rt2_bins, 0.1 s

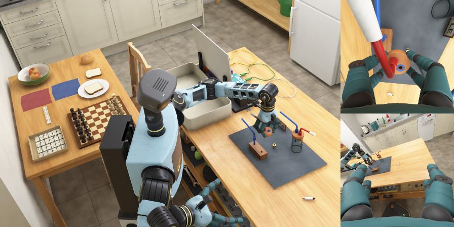R 307 -321 452, 70 59 -40, 50 -81 -32, 112, tips 19 -66 131, 19 66 131, -19 66 131, -19 -66 131. L 479 329 140, -1 0 -100, 79 61 -1, 33, tips 20 24 130, 19 -26 131, -19 -26 130, -19 25 130. Base. Camera 353 -1015 1394, -18 75 -64, 98 12 -13

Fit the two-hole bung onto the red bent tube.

0 128 128 128 128 128 128 0 128 128 128 128 128 128 128 128 128 128 128 128 125 121 118 129 127 137 214 128 129 129 128 128 128 128 128 128 128 128 128 128 128 128
